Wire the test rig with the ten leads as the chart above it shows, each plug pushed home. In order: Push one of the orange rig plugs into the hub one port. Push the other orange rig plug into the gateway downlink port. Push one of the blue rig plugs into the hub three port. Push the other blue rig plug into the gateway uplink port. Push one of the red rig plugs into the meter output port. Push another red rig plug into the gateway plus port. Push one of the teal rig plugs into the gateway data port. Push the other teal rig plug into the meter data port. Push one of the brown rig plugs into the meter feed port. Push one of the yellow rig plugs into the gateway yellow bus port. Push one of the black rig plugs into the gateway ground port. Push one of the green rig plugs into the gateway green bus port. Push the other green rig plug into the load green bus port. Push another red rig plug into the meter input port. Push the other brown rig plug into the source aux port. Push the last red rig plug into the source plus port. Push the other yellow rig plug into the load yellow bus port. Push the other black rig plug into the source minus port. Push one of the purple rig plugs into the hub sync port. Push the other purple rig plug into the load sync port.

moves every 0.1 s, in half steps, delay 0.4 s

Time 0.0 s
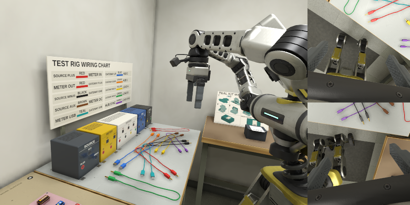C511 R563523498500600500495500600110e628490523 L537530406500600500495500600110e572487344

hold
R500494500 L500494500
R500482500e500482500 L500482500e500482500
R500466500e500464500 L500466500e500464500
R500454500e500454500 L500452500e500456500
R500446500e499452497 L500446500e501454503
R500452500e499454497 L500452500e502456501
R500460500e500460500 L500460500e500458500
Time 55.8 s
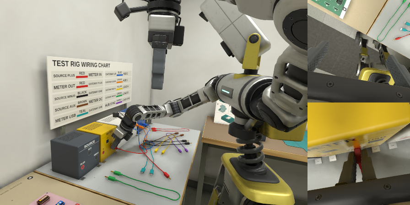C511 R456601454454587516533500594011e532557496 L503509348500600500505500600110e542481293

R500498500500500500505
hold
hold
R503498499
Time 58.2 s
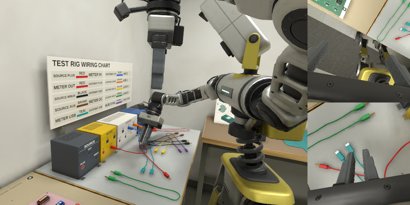C511 R493583435474586457414500552016e547546518 L503509348500600500505500600110e542481293

R551520482500434500500
R544524485500438500500e478506481
R533526491500448500500
R522526495500458500500
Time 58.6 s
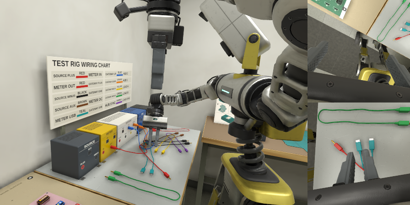C511 R506585430499586449400500502016e546545518 L503509348500600500505500600110e542481293

R514522498500468500500
R509514500500478500500
hold
R500502500
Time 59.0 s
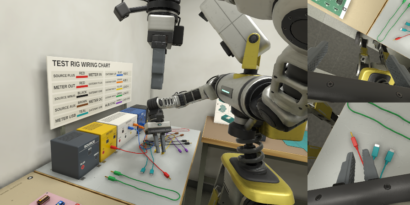C511 R514590427520586453408500460016e542547514 L503509348500600500505500600110e542481293

hold
R500500500500500500500
R501504498500500500503
R504520491
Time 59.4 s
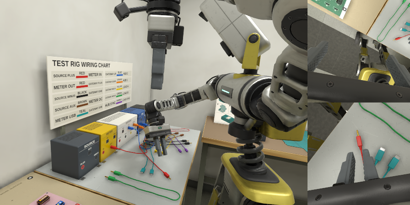C511 R516593427526586457414500448016e540548511 L503509348500600500505500600110e542481293

R510540483502500501500
R514552475
R515554474
R514550475
R512540479
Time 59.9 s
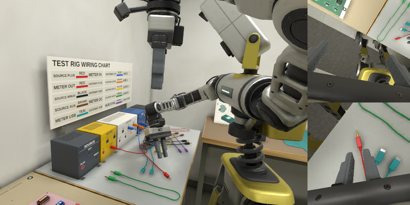C511 R516596425526586457414500448019e540549511 L503509348500600500505500600110e542481293

R509528486
R506520492
hold
hold
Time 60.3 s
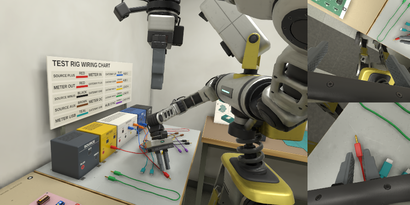C511 R520608419526587457414500448019e541556506 L503509348500600500505500600110e542481293

hold
R500500500500500500481
hold
hold
hold
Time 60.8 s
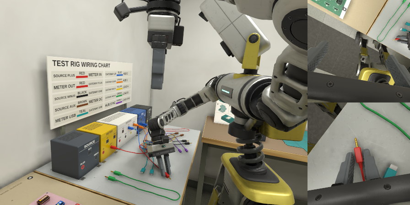C511 R521611418526587457414500448019e541557505 L503509348500600500505500600110e542481293

R500488500
R500464500
R496436503
R495416506
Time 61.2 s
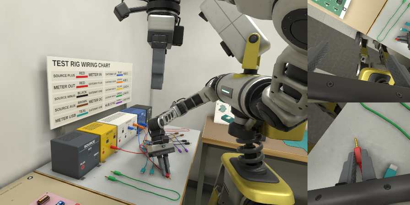C511 R521610418526587457414500448011e541557505 L503509348500600500505500600110e542481293

R488426516500512500500
R479458530500536500500
R472484536500556500500
R473496534500564500500
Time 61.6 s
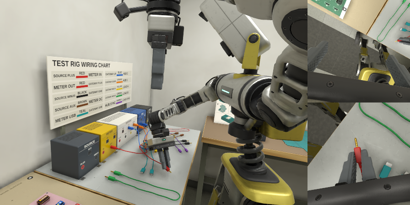C511 R520601419526587457414500448011e540555506 L503509348500600500505500600110e542481293

R472500531500566500500
R471502533500568500500e539484534
R471502535500568500500
R472502536500568500500
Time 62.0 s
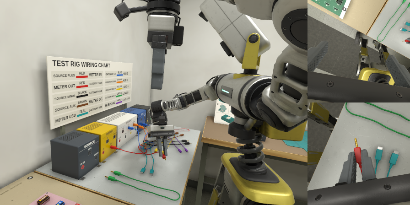C511 R515592425511587452403500476011e543550513 L503509348500600500505500600110e542481293

R472500536500568500500
R474502536500570500500
R473502538500570500500
R474502541500568500500
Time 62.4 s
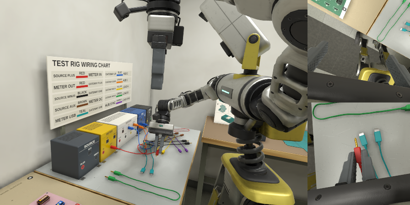C511 R509592432486587452404500527011e552547520 L503509348500600500505500600110e542481293

R476502542500568500500
R477502540498570499500
R477502540500570500500
R479502541500568500500
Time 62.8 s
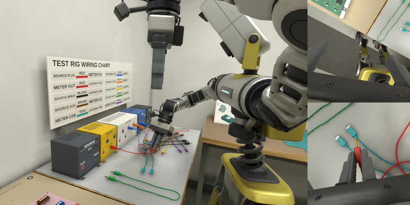C511 R503593441464587465430499571011e558547523 L503509348500600500505500600110e542481293

R479500541500568500500
R477502540500570500500
R472506542500564500500
R462508548500550500500e481508484
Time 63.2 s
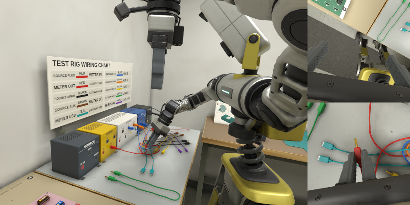C511 R498593450452587487474500597011e558551521 L503509348500600500505500600110e542481293

R445512552500532500500
R425520551500514500500
R418524543
R426522532500500500500
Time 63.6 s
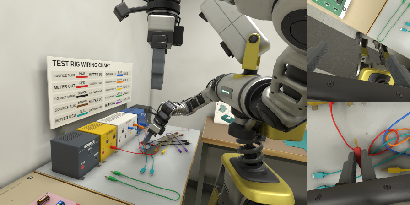C511 R493594459452587511523500597011e555558515 L503509348500600500505500600110e542481293

R442518521
R458514514
R474506508
R490502502
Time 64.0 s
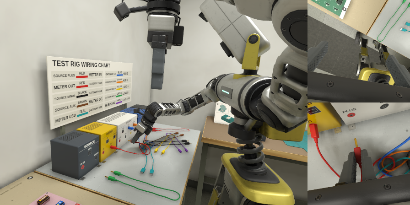C511 R477598469453587517533500594011e551557513 L503509348500600500505500600110e542481293

hold
hold
hold
R499500502
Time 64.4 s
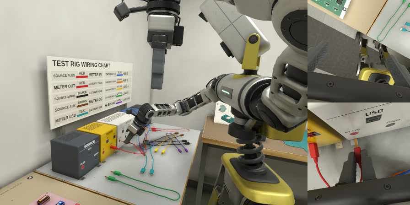C511 R469601472453587516533500594011e548558511 L503509348500600500505500600110e542481293

R496500503
R494498504
R493498501
R493500501
R495500502
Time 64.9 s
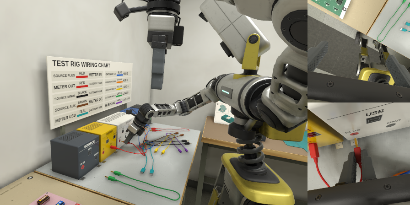C511 R469601472453587516533500594011e548558511 L503509348500600500505500600110e542481293

R495500502
R495500502
R495500502
R495500502
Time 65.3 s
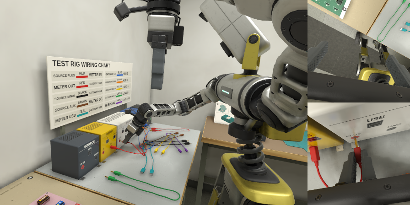C511 R467601472453587516533500594011e547557511 L503509348500600500505500600110e542481293

R495500502
R494500504
R492500503
hold
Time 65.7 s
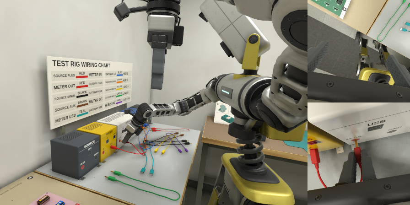C511 R466601473453587516533500594011e547557510 L503509348500600500505500600110e542481293

hold
R481500509501500503500
R465500513
R468500512
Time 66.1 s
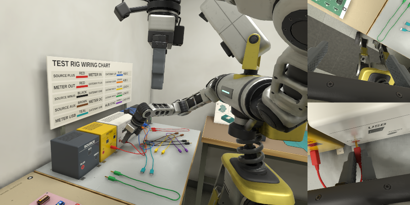C511 R466601473454587516533500595011e546557510 L504509348500600500505500600110e542481293

R473500510
R473498510
R476498509
R489498506
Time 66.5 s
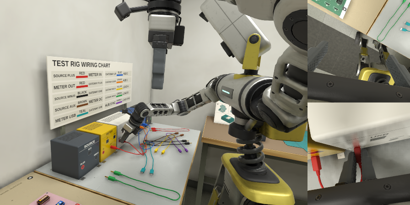C511 R463601474454587516533500595011e545557509 L504509348500600500505500600110e542481293

R499498502500500509500e509496509
R500498500
hold
hold
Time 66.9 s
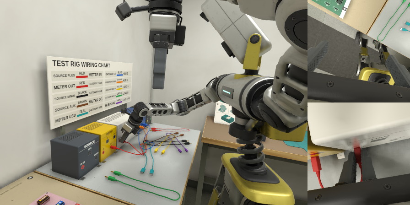C511 R463601474455588516533499595011e545557509 L504509348500600500505500600110e542481293

hold
R500498500501500503510
R500498500501500503505
hold
hold
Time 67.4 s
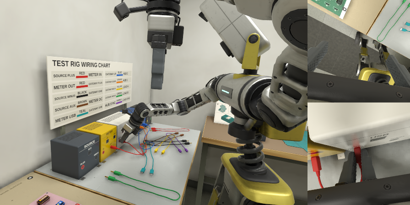C511 R463601474453587516533500595011e545557510 L503509348500600500505500600110e542481293

R502498501
R507476499
R513452495
R520428490
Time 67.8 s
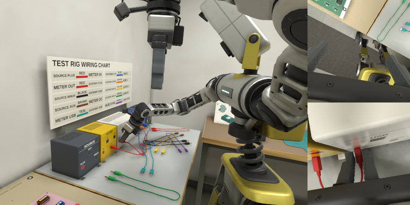C511 R463601474452586516533500595016e546557510 L503509348500600500505500600110e542481293

R526420483501498498500
R533440467501480498500
R542468449500458500500
R542490443500442500500
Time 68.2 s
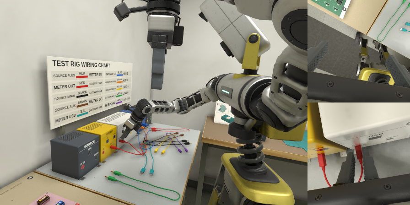C511 R465593473452586516533500595016e546555511 L503509348500600500505500600110e542481293

R539500441500436500500e522484524
R539504441500432500500
R539504441500432500500
R540506442498432499500
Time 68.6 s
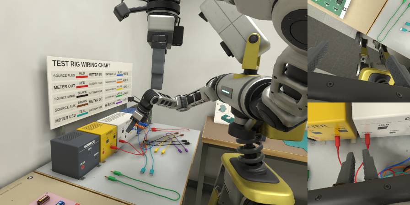C511 R473582465450586506512500599016e546552514 L503509348500600500505500600110e542481293

R541506444500432500500
R543508445500432500500
R542512447500432500500
R542520453500436500500
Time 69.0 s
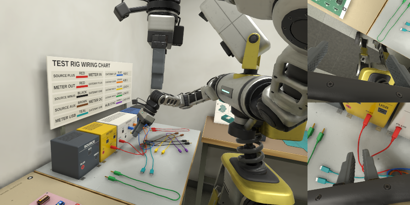C511 R481583452453586481462500592016e550549518 L503509348500600500505500600110e542481293

R539526459500440500500
R531528471500446500500
R522528482500456500500
R513524491500470500500
